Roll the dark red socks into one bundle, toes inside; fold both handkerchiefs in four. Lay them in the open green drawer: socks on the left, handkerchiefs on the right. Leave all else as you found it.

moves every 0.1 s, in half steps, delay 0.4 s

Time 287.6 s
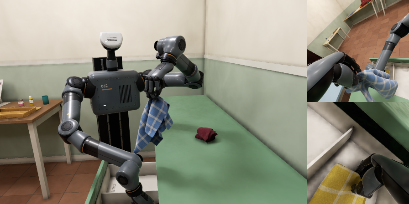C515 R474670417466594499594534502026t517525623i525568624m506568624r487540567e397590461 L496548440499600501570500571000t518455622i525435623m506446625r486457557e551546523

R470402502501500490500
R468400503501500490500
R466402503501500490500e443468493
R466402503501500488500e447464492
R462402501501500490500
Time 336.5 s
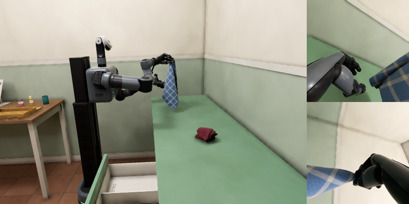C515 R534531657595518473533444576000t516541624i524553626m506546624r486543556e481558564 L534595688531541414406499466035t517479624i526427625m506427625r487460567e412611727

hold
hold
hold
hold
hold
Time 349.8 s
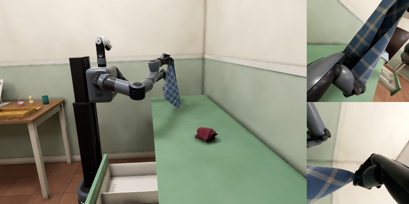C515 R532531656590518540476444579000t516541625i524553626m506546624r486543556e470563537 L522587661446540426419500559034t517478624i526428625m506428625r487460567e445599726

Lt500495500i500505500m500506500
Lt500495500i499505500m500506500
Lt500495500i499505500m500506500
Lt500495500i499506500m500506500
Lt500495500i499506500m500506500
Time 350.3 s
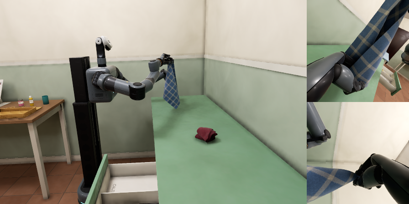C515 R532531656590518540476444579000t516541625i524553626m506546624r486543556e470563537 L523588663446541426419500559018t517471624i525435625m506437625r487460567e445598726

Lt500494500i499506500m500506500
Lt500494500i499506500m500506500
Lt500494499i499507499m500505499
Lt500492499
Lt501487496i499508497m500507496r500500499
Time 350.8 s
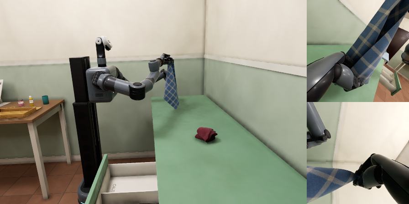C515 R532531656590518540476444579000t516541625i524553626m506546624r486543556e470563537 L523588663446541426419500559002t517464624i524444625m506446625r487460567e445598726

Lt502479492i499511496m500511494r500500497
Lt503473489i499514494m500514492
Lr500500497
Lr500500497
Lr500500497
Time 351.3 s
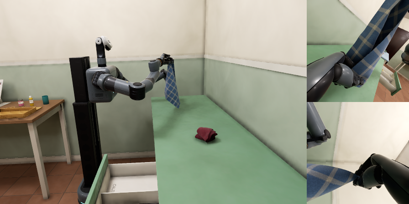C515 R532531656590518540476444579000t516541625i524553626m506546624r486543556e470563537 L523588663446541426419500559000t517462625i524447626m506449626r487460566e445598726

Lr500500497
Lr500500497
hold
Lr500499498
hold
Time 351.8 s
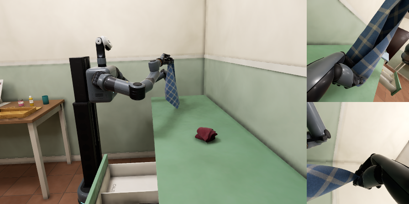C515 R532531656590518540476444579000t516541625i524553626m506546624r486543556e470563537 L523588663446541426419500559000t517460624i524447626m506449626r487460561e445598726

Lr500499499
Lr500499499
Lr500499499
Lr500499499
Lr500499499
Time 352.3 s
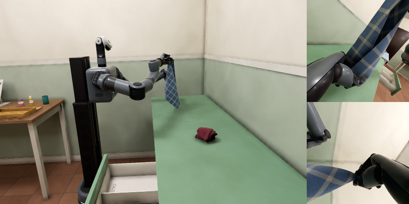C515 R532531656590518540476444579000t516541625i524553626m506546624r486543556e470563537 L523588663446541426419500559000t517460624i524447626m506449626r487459558e445598726

hold
hold
hold
hold
hold
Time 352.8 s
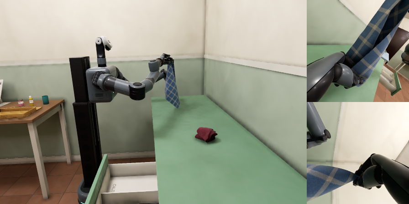C515 R532531656590518540476444579000t516541625i524553626m506546624r486543556e470563537 L523588663446541426419500559000t517460624i524447626m506449626r486457556e445598726

hold
hold
hold
R498498496500504504500 L498494504504498498500
R493500493499508510500 L495488510510496497500
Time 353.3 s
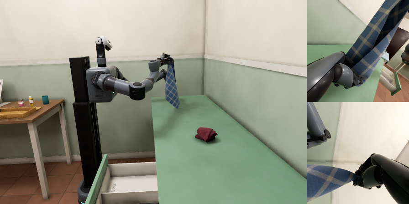C515 R532531656590518540476444579000t516541625i524553626m506546624r486543556e470563537 L523588663446541426419500559000t517460624i524447626m506449626r486457556e445598726

R489500489499512514500 L491480517516494495500
R487500485500516520500 L488476521517494493500
R485500483500520524500 L486472525521492490500
R482502481500524526500 L486470529525490490500
R482504479498524526500 L486470531525490490500
R482502477498524526500 L486468531525490490500
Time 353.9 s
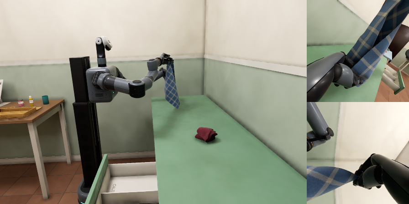C515 R531532654591523535484443580000t516541625i524553626m506546624r486543556e470558535 L522586665449547428418498557000t517460624i524447626m506449626r486457556e444596729

R482504479500524528500 L484468527525490490500
R484506479500524528500e503460510 L486470527525488490500
R484510481498524528500 L486470527527488490500
R485512483498524526500 L486470525527490492500
R485516485500524526500 L488472523525490492500
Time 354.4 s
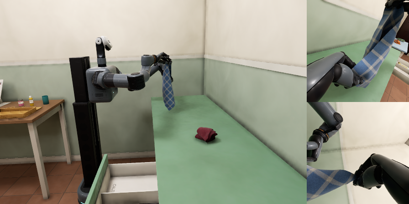C515 R527533648588545515515443581000t516541624i524553626m506546624r486543556e470547534 L519578673461566436412494548000t517460624i524447626m506450626r486457556e440589737

R485520485500524528500 L488474521525490490500
R485522485498524528500 L488474519525490490500
R483524485498524526500 L488474519525490490500
R483528487498524526500 L487476517525490490500
R485532489498526528500 L487476515525488490500
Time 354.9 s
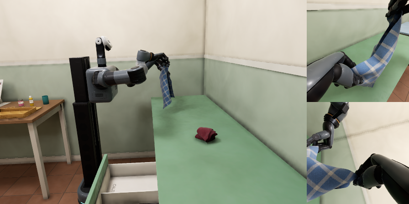C515 R522537642575566496547451573000t516542624i524553626m506547624r486543556e472539538 L516571681474584452407492536000t517460624i524447626m506450626r486457556e437581744

R485534491500526528500 L489476515525488490500
R487534491500524526500 L489478515525490490500
R487536489500524526500 L489480513527490490500
R487534491500522526500t503523490 L489480513525490490500
R489530491500518522500e505498516 L491482511521492492500
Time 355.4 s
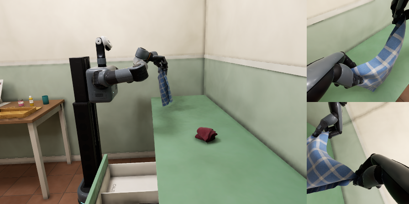C515 R517545638552583481573467560000t516542624i524554626m506547625r486543556e474536544 L513564687487595472403494524000t517460624i524447626m506450626r486457556e435571749

R489524493499516518500e501486508 L493486509516494495500
R494518495499512512500e498482504 L495490506512494495500
R496510498499508508500e498484500 L496494504508496497500i499515494
R498504498e498488500 L498496502
L500498500502500500500
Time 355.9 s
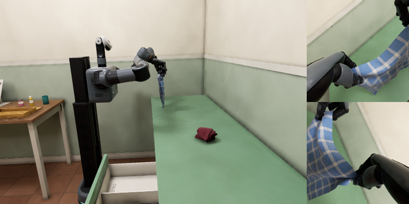C515 R513555635526592472590487542000t517542624i524554626m506547625r486543556e477537549 L510559691497600494401498514000t518460624i524447626m506451625r486457556e434562751

L500500500
hold
hold
hold
hold
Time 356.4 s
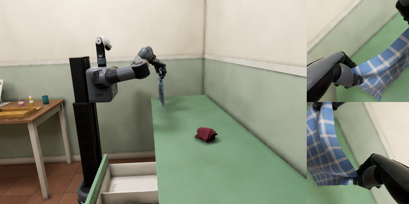C515 R511558634518594470593494536000t517542624i524554626m506547625r486543556e476534550 L510558693500600500401500511000t518460624i524447626m506451625r486457556e434559752

hold
hold
hold
hold
hold
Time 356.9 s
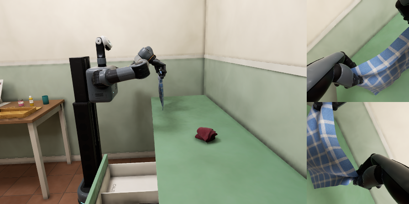C515 R511558634518594470593493536000t517542624i524554626m506547625r486543556e476534550 L510558693500600501401500511000t518460624i524447626m506451625r486457556e434559752

hold
hold
R512516501 L512514501
R526534500500502500500 L526532502
R542550499 L540550503
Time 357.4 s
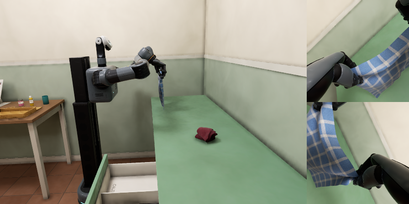C515 R511558634518594470593493536000t517542624i524554626m506547625r486543556e476534550 L510558693500600501401500511000t518460624i524447626m506451625r486457556e434559752

R552558500502502500500 L548560502
R556566501502504500500 L554566504498500498500
R558568501 L556568503
R560570501502502498500 L560568503500500496500
R566570501504502496500e504528504 L564568503500500494500
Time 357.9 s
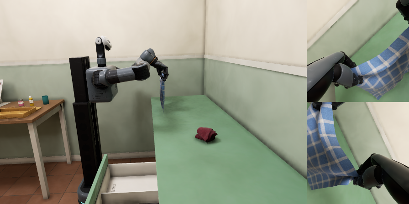C515 R517564634518594470593494535000t517542624i524554626m506547624r486543556e477537550 L515564693500600501401499511000t518460624i524447626m506451625r486457556e434561751

R570568500503500494500 L568570502499500490500
R570568500503500494500 L570568502499500488500
R570568502505500494500 L570568502497500490500
R572566502505498492500 L570566502497500490500
R572568502505498492500 L572566502499500488500
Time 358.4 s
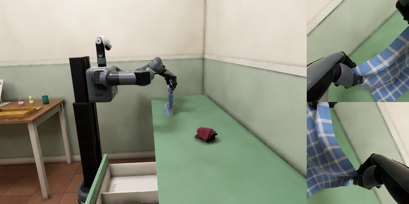C515 R533583634518594471594492533000t517542624i524554626m506547624r486543556e479546552 L531583694501600500401501511000t518460624i524447626m506451625r486457556e438568748

R572568502505500494500 L572568502499500488500
R574566502505500494500e505532534 L570566502499500490500
R572564500505500492500e503528532 L570564502499500490500
R566554501505500492500 L566556501499498488500
R560548501507500493500 L560548501499498488500
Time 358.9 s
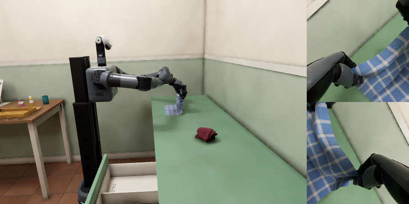C515 R553602635523594474593486533000t517543624i524554626m506546624r486543556e480555557 L551602695510600499401510511000t518460624i524447626m506451625r486457556e445578741

R556542501507500491500 L556542501499500486500
R558538501509500491500 L556538503499500486500
R558538501509500491500 L556538501499500486500
R556538499509500491500 L556534501499500486500
R546530500507500493500 L546528502499500488500
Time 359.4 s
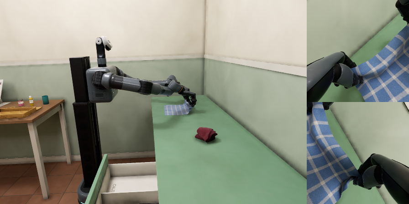C515 R572618635528593477592480533000t517543624i524554626m506546624r486543556e480564567 L570618695518598498402518510000t518460624i524447626m506451625r486457556e453585731

R534520501505500494500 L532520501499500490500t502476490
R516508501504500496500t502514494i499491497m500498497r500499502 L516508501t501485494i499508497m500504496r500501503
Rt501497498i500504499m500510499r500497506 Lt500501498i500496499m500491499r500503506
R502500500t500485500i501512499m500519500r500499507 Lt499513499i501489500m500483499r500501506
Rt500483500i501513499m500518501r500498507 Lt499515500i501486499m500484499r500501506
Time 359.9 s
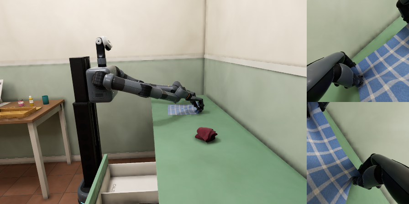C515 R587629636534593484591472531000t517542624i524554626m506546624r486543556e478571582 L585628696528596497405529511000t518460624i524447626m506451625r486457556e460588720

Ri501511499m500514501r500499505 Lm500489500r500500506
Rt500495500i500504500m500505501 L500498500i500495499m500496500
Rm500501500 Li500499500r500500502
Lt500503500
hold
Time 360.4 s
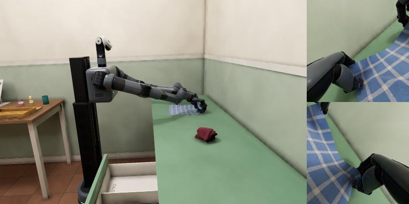C515 R589630636535592485590470531015t517531624i525563625m506563624r487541564e477572586 L587630696531595497405531511015t517469623i525438625m506436624r487459563e461589718

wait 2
R507492483 L505494516
R512482469502500500500t500498500i500502500m500502500 L511484531t500506501i500496500m500497500
R511472463504498502500t500492500i501508500m500508500 L509472537t500510500i501491500m500491500
R505464463508496501500t500490500i501509500m500509500e513474441 L503462534498498500500i501491500
R494450470514492505500m500507500 L490452525500496500500t500505500
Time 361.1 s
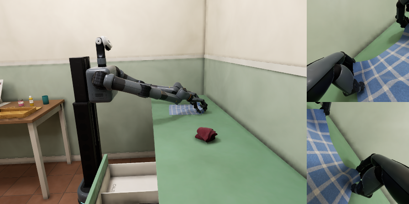C515 R589630636536592485590470531025t517526624i525567625m506567624r487540567e477572586 L587629696531595497406531510024t517473623i525433625m506432624r487460567e461588718

R480442480521488506500 L479442514500494500500m500498500
R471440488527484508500t500499500 L468442507500494500500e477490538
R463444493527486510500 L464444499500494502500e475488536
R456452504515500515500 L457454491501494510500e482486530
R449462514504514520500 L453462486499494518500
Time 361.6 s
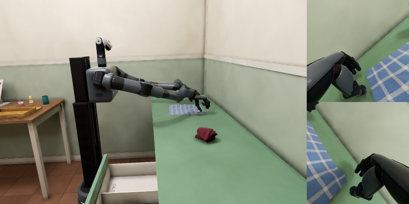C515 R591622627534594492590470532042t517518624i526576625m506576624r487540567e480567572 L588621704531595497405531509043t517483623i526424625m506424624r487460567e461584722

R444470523498522524500 L446468480500494522500
R438476525494524525500 L442472477500494524500
R438480525494522523500e507470511 L442476473500494524500
R440482523496522522500 L444476472500494522500
R447484520496520520500 L452478478500496520500
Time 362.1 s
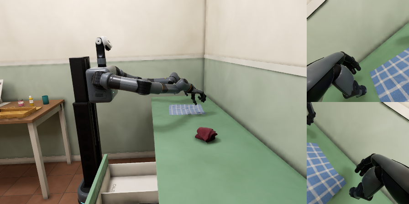C515 R580608627524597509592475529044t517516624i526577625m506577624r487540567e479560555 L577608703525597499403525503044t517484624i526423625m506423624r487460567e456581731

R457488518495514516500 L460484481499496516500
R469490515497510512500 L471488484501498512500
R479494510497508508500 L481492490501498510500
R488496505498504506500 L490494495
hold
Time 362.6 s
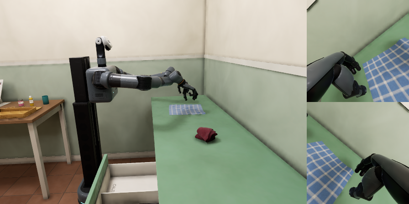C515 R563603633505600502599495509044t517516624i526577625m506577624r487540567e480553557 L561601697505600499400505498044t517484624i526423625m506423624r487460567e454577734

hold
hold
R500518502500504500500t500502500i500498500m500499500 L508518501500504500500t500497500i500501500
R500538506500506498500t500509499i500495499m500496499r500501499 L516538505500508500500t501490499i500504500m500503500r500500498
R503558510500508498500t500503500i500498500m500499500r500501500 L525560506500510500500t500497500i500501500m500501500r500500499
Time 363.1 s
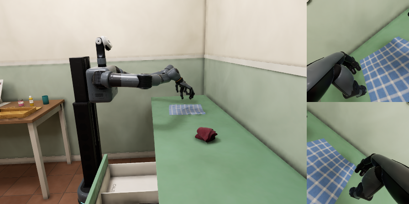C515 R558601635498600500600502503044t517516624i526577625m506577624r487540567e480552559 L556599695498600500400498496044t517484624i526423625m506423624r487460567e455576735

R503570510500510500500t501508499i500496499m500496499r500500499 L531570508500512498500t501491498i500505499m500505499r500500499
R503574510500512500500t500497500i500501500m500500501r500500501e500530524 L529572508500512498500t500503500i500501500m500501500r500500501
R501570508500512500500e500528526 L525568506500510498500i500499500
R498562506e497526518 L516562505500506498500
R500556502500502498500 L508556503i500499500
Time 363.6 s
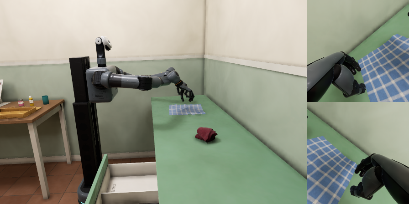C515 R558608636499600500600501499036t517522623i526573624m506575624r487541566e481556561 L559607696498600500400498501036t517478623i526425625m506425624r487460566e455578733

R500548500 L502548502
R500538502 L500538500m500499500
R500522498 L500522500
R498506500
hold
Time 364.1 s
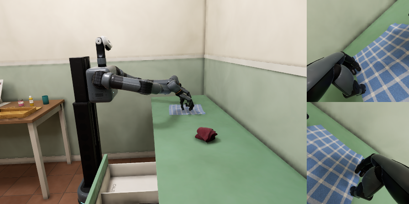C515 R559627638499600500600501491039t517519623i526574624m506575625r487541567e480564567 L565625697499600500400499508038t517480623i526425625m506426624r487460567e456583729

hold
R500500500
R500506500 L500506500
R500510500 L498510500
R500514500 L498514500
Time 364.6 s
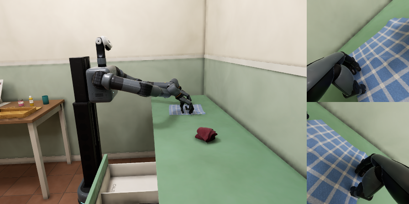C515 R559632638499600500600501491039t517519623i526574624m506575625r487541567e480567568 L565630697499600500400499508039t517481623i526425625m506425624r487460567e455585728

R500516500 L500516500
R498516500
Rt500500501m500501501
L500516500
Rt500499501i500501501m500501501 Lt500501501m500500501
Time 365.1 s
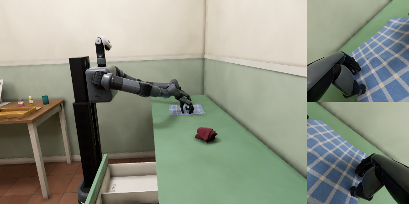C515 R559633638500600500600500491038t517519623i526574624m506574624r487541567e479567568 L565631697500600500400500508039t517480623i526425625m506425624r487460567e455586728

Ri500501500
R500518500 L500518500
Rt500503500i500497500m500498501 L500520500t500498500i500503500m500503500
R500520500t500505500i500495500m500495500 L500522502t500495500i500505500m500505500
Rt500505500 Lm500505500
Rt500506500i500495500m500495500 Li500504500m500505500
Rt501506500i500495500m500496500 L502524502t501495500i500505500m500505500
R504522498i500495500m500496500 Lt500495500m500505500
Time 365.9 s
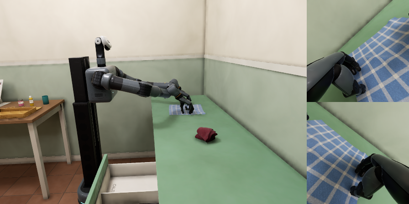C515 R559632638500600500600500491038t517520624i526574625m506574624r487541567e479567569 L565631697500600500400500508037t516480624i526426625m506426625r487460567e455586728

Rt501507499i500495500m500496500 Lt501494500i500505500m500505500
Rt501502499i500495500m500496500 Lt501493500i500505500m500505500
Ri499495500m500496500 Li500505500m500505500
Ri499495500m500496500 Lt501498499i500505500m500505500
Ri499495500m500496500 Li500505500m500505500
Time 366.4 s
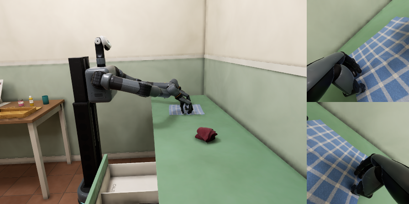C515 R558632638499600501600501492027t516523624i525567625m506567624r487541567e479567569 L565631697500600500400500508028t516478624i525433625m506434625r487460567e455586728

R502522498498500504500i499494499m500496500 Li500505500m500505500
R500524498i499494499m500496500 L502522502i500505500m500505500
Ri500495500m500496500 Li500505500m500505500
R500522498m500496501 L500524502i500505500m500505500
Ri500496501m500497501 Li500505500m500505500
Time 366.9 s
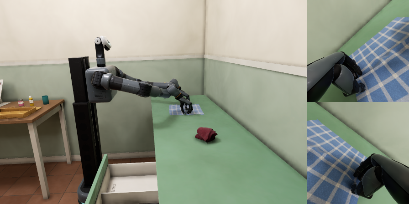C515 R559633638500600501600500492020t516524623i525560625m506560624r487541567e479567569 L565631697500600500400500508020t516477624i525440625m506442625r487460567e455586728

Ri500496500m500496500 Li500505499m500505500
Ri500495499m500496500 Lt501494499i500502499m500501499
Ri500500499m500496500 Lt501485498i500505498m500504498r500500498
Rm500496501 Lt502479495i499508497m500506496r500500497
Rt500508499i500498499m500499499r500500499 Lt502478494i499509497m500508496
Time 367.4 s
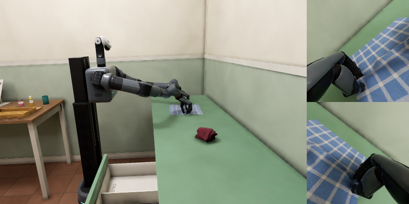C515 R559633638500600500600500492012t517525623i524553625m506554624r487541567e479567569 L565631697501600500400501508011t516477623i524448625m506450624r487460567e455586728

Rt501516497i499493498m500497498r500500497 Lt502482495i499508497r500500497
Rt502522494i499489497m500495496 L504524502t503482495i499508497m500506497r500500497
R504522498t502520494m500494496r500500497 Lt503481494i499509496m500507497
Rt502519494i499491496m500493496r500500497 Lt503480494i499510496r500500497
Ri499491496r500500497 L502524504
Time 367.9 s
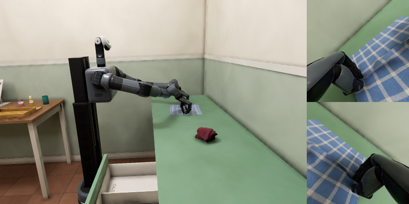C515 R558633638499600500600501492006t517526623i524550624m506547623r487541567e479567569 L565631697500600500400500508000t516469622i523453624m506455622r487460564e455586728

Rt502519494r500500497 Lt503479494r500499497
Rt502520494i499490496r500500497
R506510498m500492497 L504512504r500499498
R506486498r500501497 L504490504t503479493r500499499
R506458498t502521493m500491496 L504462502r500499499
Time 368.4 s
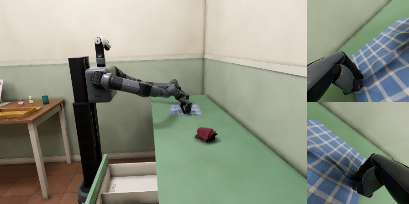C515 R558633638499600501600501492000t517531622i523547624m506547623r487541562e479567569 L565631697500600500400500508000t516468623i523453624m506456623r487460560e455586728

R502432500 L502430498r500499499
R498416500t503522493r500501499 L498416496
R500412500e507452493 L500410498
R506412502m500491495 L502414498
R512414499 L506414500
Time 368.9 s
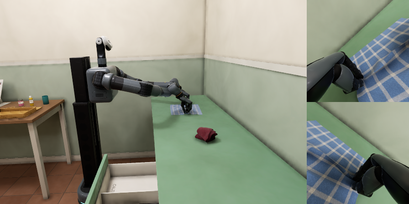C515 R559629638498600500600502491000t516531623i523546623m506547624r487541557e480565567 L566628697499600500400499508000t516467623i523453624m506455623r487458557e456585729

R516424499500498494500 L508424495500500494500
R522442496498494480500 L507442493501494482500
R526464496500492472500 L506466496500490474500
R530482494499492468500 L510484495500490470500e477516514
R532494493500492470500 L511494493500492470500e477518512
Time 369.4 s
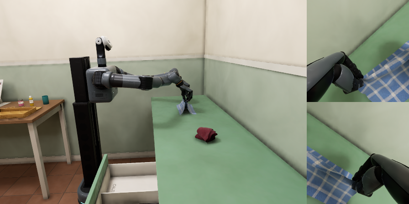C515 R561606638498600500600502491000t516531623i523546623m506546624r486542557e481554566 L566604697499600500400499508000t516467623i523453624m506455623r486457556e459577730

R528500494500492474500 L509498493500494474500
R522500496498492480500 L506500496498494480500
R516500497499494486500 L504500496499494486500
R510500497501498490500 L502500498499498492500
L502502500500500496500
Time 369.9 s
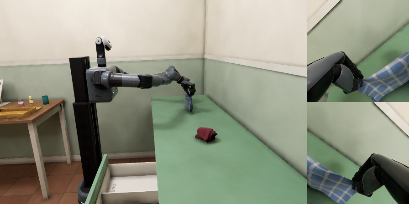C515 R569596637522597500597478498000t517531623i523546623m506546624r486542557e481553562 L569595695523597501403523501000t516467623i523453624m506455623r486457556e455578733

hold
R500500500
L498500500
hold
hold
